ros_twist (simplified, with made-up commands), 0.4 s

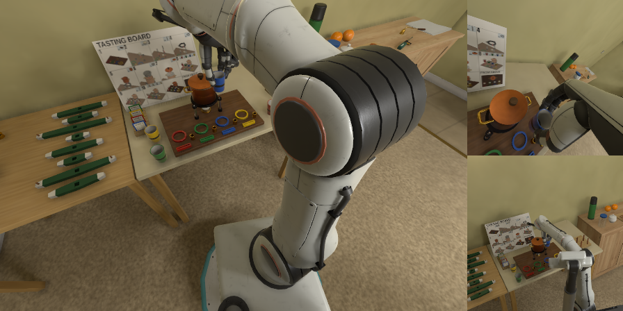R 634 96 233, 1 1 -100, 76 -65 0, 42, tips 21 34 176, 34 97 178, 9 98 178, -14 61 79, -31 60 72. Base. Camera 12 145 614, 57 -10 -82, -17 -99 0

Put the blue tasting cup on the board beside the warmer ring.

twist: {linear: {x: -0.035, y: 0.000, z: -0.226}, angular: {x: -0.02, y: 0.00, z: -0.10}}
gripper: {position: 0.028}
thumb: {thumb_x: 0.000, thumb_y: 0.000, thumb_z: 0.000}
index: {index_x: 0.000, index_y: 0.000, index_z: 0.000}
middle: {middle_x: 0.000, middle_y: 0.000, middle_z: 0.000}
ring: {ring_x: 0.000, ring_y: 0.000, ring_z: 0.000}
little: {little_x: 0.000, little_y: 0.000, little_z: 0.000}
cmd_vel: {linear: {x: 0.000, y: 0.000}, angular: {z: 0.000}}
